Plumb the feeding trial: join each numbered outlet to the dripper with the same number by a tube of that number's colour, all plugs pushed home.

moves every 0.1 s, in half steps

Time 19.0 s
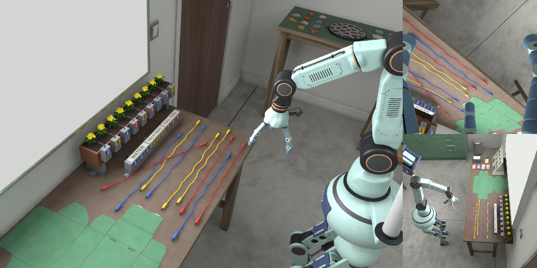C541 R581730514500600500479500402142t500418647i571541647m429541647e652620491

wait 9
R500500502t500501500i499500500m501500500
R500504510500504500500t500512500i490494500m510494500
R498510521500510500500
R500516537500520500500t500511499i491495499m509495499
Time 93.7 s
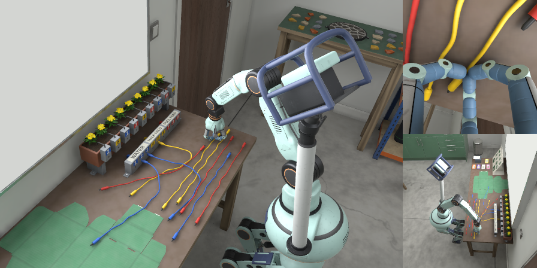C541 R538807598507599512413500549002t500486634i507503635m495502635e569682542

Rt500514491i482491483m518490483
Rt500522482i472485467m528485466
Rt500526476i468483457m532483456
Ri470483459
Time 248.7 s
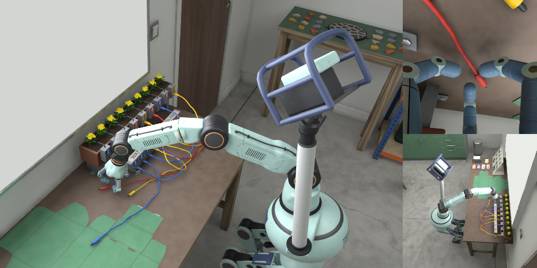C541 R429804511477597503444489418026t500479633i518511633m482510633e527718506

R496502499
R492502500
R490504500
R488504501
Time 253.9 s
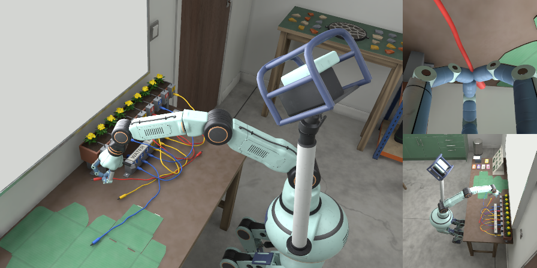C541 R421785503461592489448469420000t500497633i509508632m492504631e530712506

R482386445474500532500t500519482i476484475m523488477
R483380442478502530500t500520480i474483472m524487474
R485380442481502525500t500522479i473482470m525486472
R491380443486504520500t500522478i473482469m526486471
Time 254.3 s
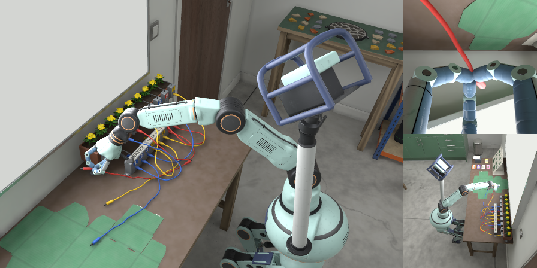C541 R417758490443579477456447428000t500498633i509508632m492504631e538697505

R498378443491506516500m526485470
R505376448495506515500
R511374450495508513500
R521376458496510511500
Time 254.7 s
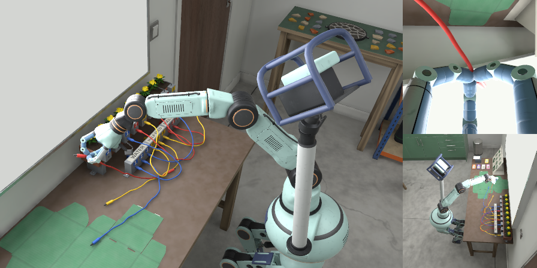C541 R419730479434571477458439433000t500498632i509508632m492504632e546687500

R531374466496512511500
R544378476498512509500
R555382482497514507500
R568386491498516502500
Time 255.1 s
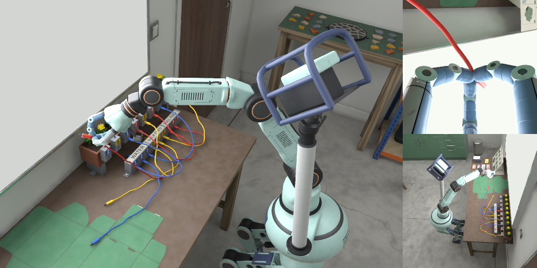C541 R429704474427567483455435438000t500498632i509508632m492504632e558676498

R578394501500518498500
R591404513500522490500t500523476i472481467m527485468
R601418521500526482500t500524474i471480464m528484465
R607432531500530473500
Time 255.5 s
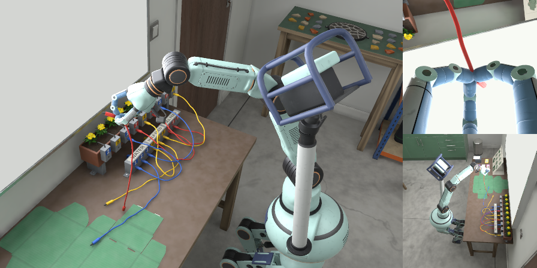C541 R450684477432573495440440447000t500498632i509508632m492504631e572668498

R611446539498532466500
R615460548498532464500t500524475
R615474554499532467500
R612488561498534474500
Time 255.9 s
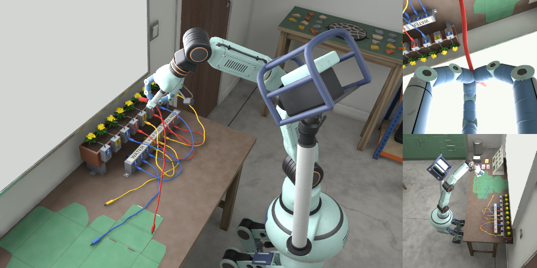C541 R475676489451587508417456466000t500498632i509508632m492504632e579664500

R608498564497536478500
R598506564496534482500
R587512560497532486500
R576516555497530488500
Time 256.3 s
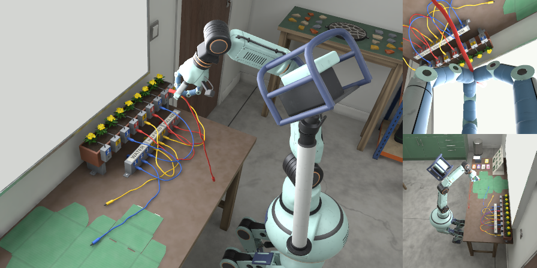C541 R496677503463591516407464489000t500498632i509508632m492505632e594660505

R564516549496526491500
R555514545496522493500
R548512541499518494500
R538512531499516496500
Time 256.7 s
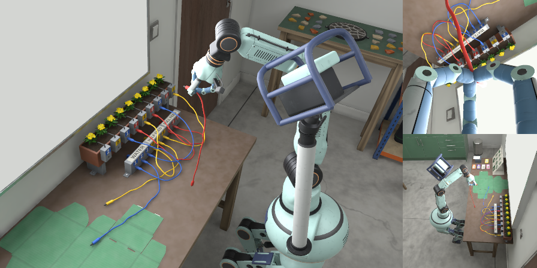C541 R508680512470593519405468505000t500498632i509508632m492505632e605658507

R530510524499514496500t500522477i472481468m527485469
R520506518499508496500t500520481i475483473m524486474
R511504512500504498500t500517485i478485479m520488480
R505502505t500514488i482487484m516491485
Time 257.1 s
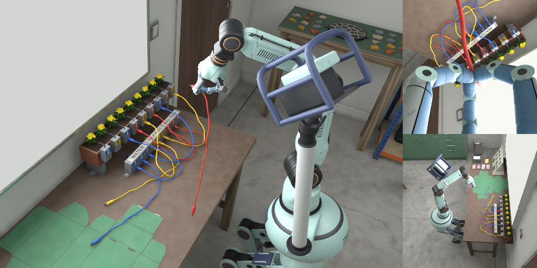C541 R512682516473594521405470511000t500498633i509508632m492504632e609658507

Rt500513489i483488486m515492487
hold
hold
hold
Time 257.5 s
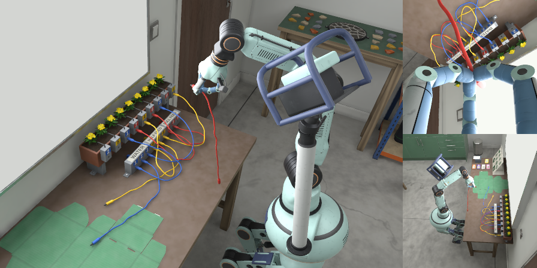C541 R512682516473594521405470511000t500498633i509508633m492504632e609658507

hold
hold
hold
hold
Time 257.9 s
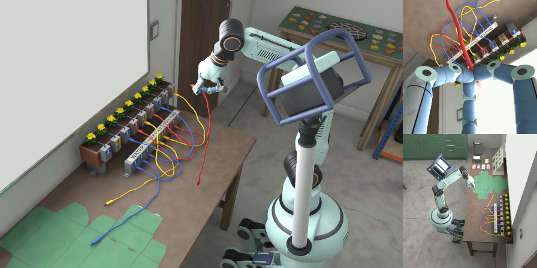C541 R512682516473594521405470511000t500498633i509508633m492504632e609658507

hold
hold
hold
hold
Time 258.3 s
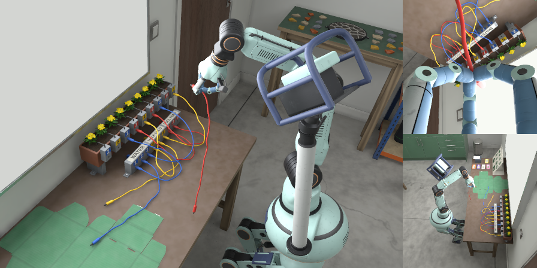C541 R512682516473594521405470511000t500498633i509508633m492504632e609658507

hold
hold
hold
hold
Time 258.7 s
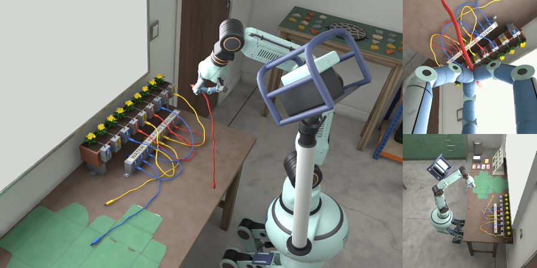C541 R512682516473594521405470511000t500498633i509508633m492504632e609658507

hold
hold
hold
hold
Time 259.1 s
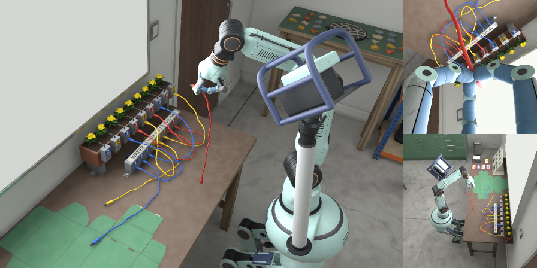C541 R512682516473594521405470511000t500498633i509508633m492504632e609658507

hold
hold
hold
hold
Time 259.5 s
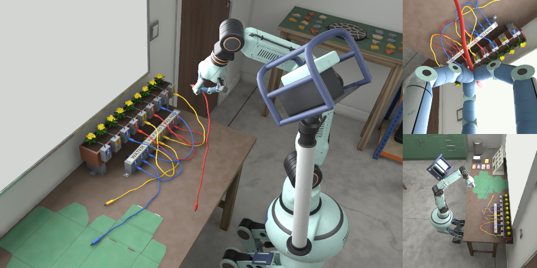C541 R512682516473594521405470511000t500498633i509508633m492504632e609658507

hold
hold
hold
hold
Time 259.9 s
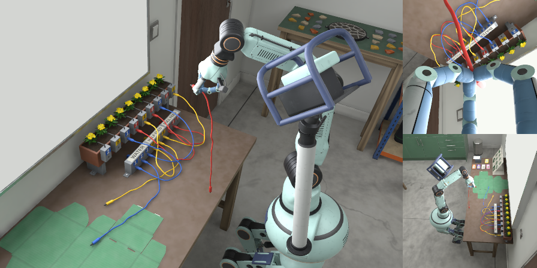C541 R512682516473594521405470511000t500498633i509508633m492504632e609658507

hold
hold
hold
hold
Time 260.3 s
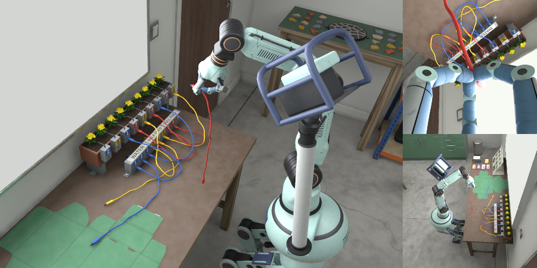C541 R512682516473594521405470511000t500498633i509508633m492504632e609658507

hold
hold
hold
hold
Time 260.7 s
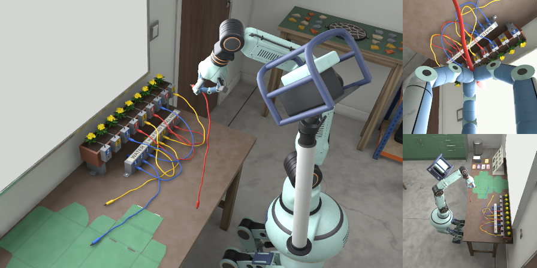C541 R512682516473594521405470511000t500498633i509508633m492504632e609658507

hold
hold
hold
hold
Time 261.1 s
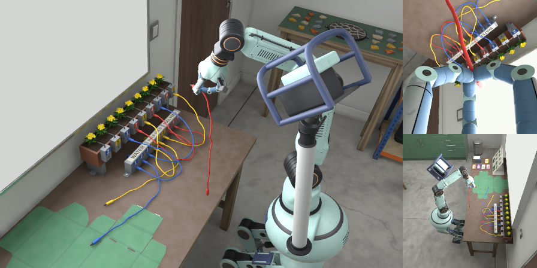C541 R512682516473594521405470511000t500498633i509508633m492504632e609658507

hold
hold
hold
hold
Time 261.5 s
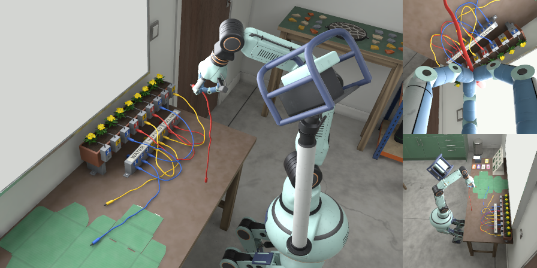C541 R512682516473594521405470511000t500498633i509508633m492504632e609658507

hold
hold
hold
hold
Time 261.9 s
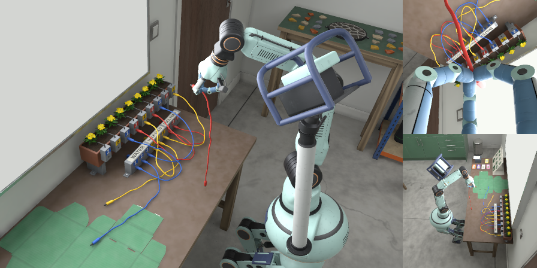C541 R512682516473594521405470511000t500498633i509508633m492504632e609658507

hold
hold
hold
hold
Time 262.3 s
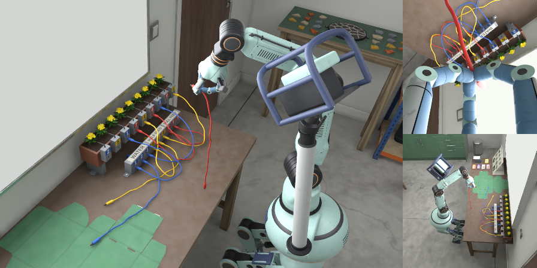C541 R512682516473594521405470511000t500498633i509508633m492504632e609658507

hold
hold
hold
hold
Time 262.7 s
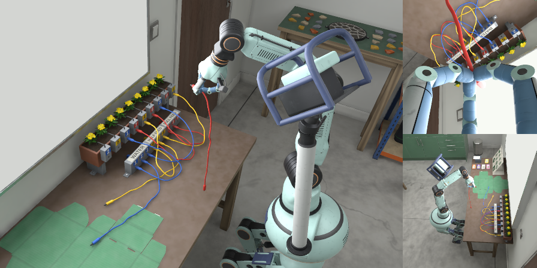C541 R512682516473594521405470511000t500498633i509508633m492504632e609658507

hold
hold
hold
hold
